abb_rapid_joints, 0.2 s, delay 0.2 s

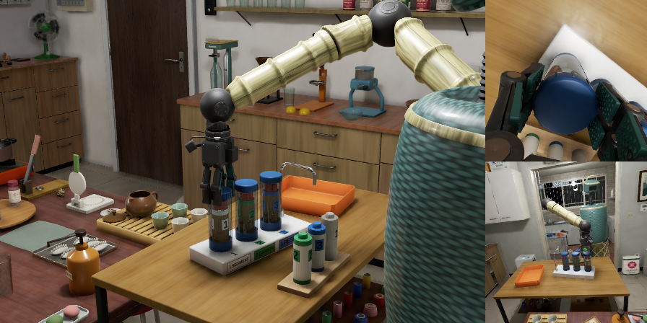R joints 120 15 57 98 118 65 44, 718 72 1082, 1 0 -100, 42 -91 0, 60. Torso joints 710. Base. Camera -453 936 1616, 74 -60 -29, -63 -78 -1
MoveAbsJ [120.5,15.2,57.3,98.2,118.2,64.8,43.5], vmax, fine, tool0;
g_MoveTo 60.0;
Set_torso [710.4];
Set_base [0.0,0.0,0.0];

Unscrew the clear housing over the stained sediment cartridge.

MoveAbsJ [115.8,18.0,63.5,98.3,113.5,70.3,-4.3], vmax, fine, tool0;
g_MoveTo 50.3;
Set_base [-0.1,0.0,0.0];
